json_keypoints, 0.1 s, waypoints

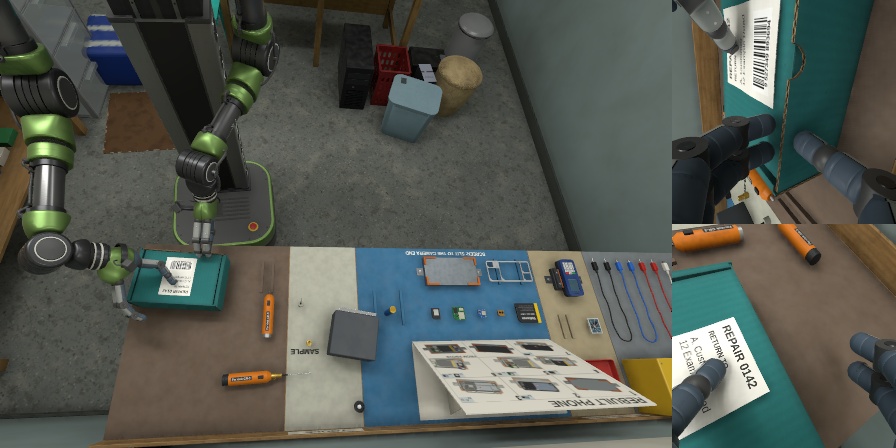R 605 -55 102, 56 49 -66, 79 -55 26, 91, tips 0 -52 146, 12 56 147, -12 55 147. L 489 55 75, 81 -14 -57, -56 10 -82, 13, tips 0 16 145, 12 -15 147, -12 -14 147. Base. Camera 819 251 958, -38 17 -91, 15 98 12
{"right": {"points": [537.3, -114.0, 181.7, 561.4, -24.5, 87.5, 648.8, -85.6, 116.8], "thumb": [0.0, -52.4, 146.0], "index": [11.5, 55.7, 146.8], "middle": [-11.5, 54.9, 146.5]}, "left": {"points": [392.0, 71.7, 143.7, 479.7, 56.7, 61.6, 498.3, 53.4, 88.7], "thumb": [0.0, 16.0, 145.4], "index": [11.5, -14.6, 146.5], "middle": [-11.5, -13.8, 146.6]}, "base": [0.0, 0.0, 0.000]}

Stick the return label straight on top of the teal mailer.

{"right": {"points": [509.2, -99.4, 176.5, 530.5, -9.0, 80.1, 624.1, -73.7, 112.8], "thumb": [0.0, -60.7, 144.9], "index": [11.5, 55.3, 146.9], "middle": [-11.5, 54.4, 146.5]}, "left": {"points": [392.4, 71.7, 144.1, 479.4, 56.8, 61.1, 498.4, 53.4, 88.4], "thumb": [0.0, 15.9, 144.8], "index": [11.5, -14.0, 146.5], "middle": [-11.5, -14.1, 146.7]}, "base": [-0.3, 0.8, -0.001]}
